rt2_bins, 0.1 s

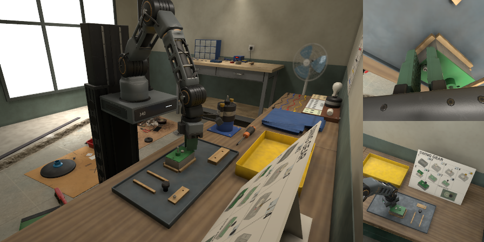R 499 -77 60, 1 0 -100, 86 -52 1, 13. Base. Camera 932 -618 432, -62 69 -37, 74 67 2

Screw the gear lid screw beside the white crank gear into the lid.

0 126 128 128 128 128 174 220 128 128 128
